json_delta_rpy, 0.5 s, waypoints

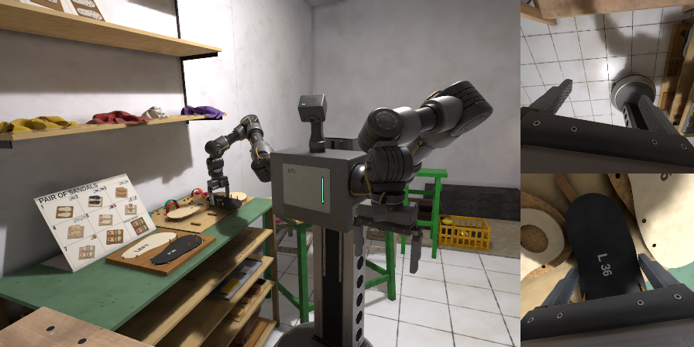R 29 -645 54, -10 -3 -100, -100 3 9, 98. L 456 439 221, 0 0 -100, 0 -100 0, 110. Base. Camera 1104 695 568, -71 -67 -22, -68 73 -5

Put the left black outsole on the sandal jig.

{"right": {"position": {"x": 0.2, "y": -0.6, "z": 57.2}, "rotation": {"roll": 0.2, "pitch": 0.0, "yaw": 0.0}, "grip": 0.80}, "left": {"position": {"x": 0.0, "y": -0.5, "z": 0.2}}}
